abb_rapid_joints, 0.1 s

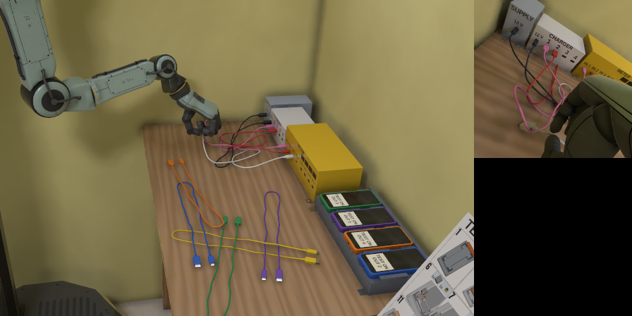R joints -25 0 97 -22 -69 42, 549 161 46, -1 4 -100, 97 -24 -2, 0, tips 22 43 129, 25 68 131, 8 53 90, -13 49 80. Torso joints 761. Base. Camera 269 -1333 830, 22 84 -49, 97 -23 5
MoveAbsJ [-24.9,0.4,97.4,-21.5,-68.8,42.3], vmax, fine, tool0;
g_MoveTo 0.0;
Set_thumb [22.4,42.7,128.8];
Set_index [24.5,68.0,131.0];
Set_middle [7.6,52.5,89.6];
Set_ring [-13.3,48.5,79.5];
Set_torso [760.7];
Set_base [0.0,0.0,0.0];

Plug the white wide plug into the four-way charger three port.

g_MoveTo 0.5;
Set_thumb [22.4,46.2,128.8];
Set_index [25.6,63.1,131.0];
Set_middle [7.6,52.6,89.7];
Set_ring [-13.3,48.5,79.4];
